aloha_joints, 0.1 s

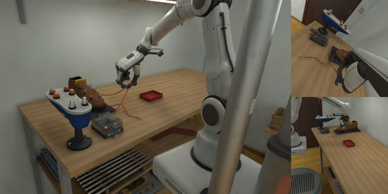R joints 10 16 100 19 79 -136, 593 46 96, 10 -1 -100, 10 99 0, 0, tips 24 58 156, 27 75 157, 9 63 92, -14 60 82, -31 59 74. Torso joints 390. Base. Camera -251 546 445, 75 -55 -37, -58 -82 4
[0.168, 0.284, 1.753, 0.331, 1.379, -2.373, 0.00, 0.024, 0.058, 0.156, 0.027, 0.075, 0.157, 0.009, 0.063, 0.092, -0.014, 0.060, 0.082, -0.031, 0.059, 0.074, 0.390, 0.000, 0.000, 0.000]

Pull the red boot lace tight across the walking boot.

[0.170, 0.283, 1.747, 0.327, 1.382, -2.364, 0.00, 0.025, 0.064, 0.153, 0.027, 0.071, 0.155, 0.009, 0.062, 0.092, -0.015, 0.060, 0.081, -0.030, 0.059, 0.074, 0.390, 0.000, 0.000, 0.000]
